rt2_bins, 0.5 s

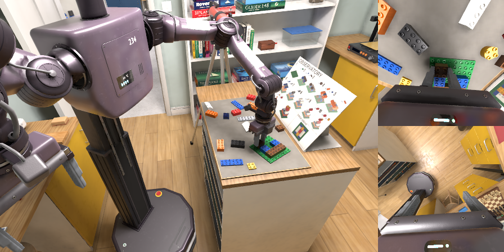R 284 -418 1248, 0 0 -100, 0 -100 0, 110. L 518 293 867, 1 0 -100, 53 85 0, 31. Base. Camera 595 -483 1557, -39 68 -62, 90 44 -8

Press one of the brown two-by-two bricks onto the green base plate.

0 128 128 128 128 128 128 0 131 126 124 128 128 128 217 128 128 128
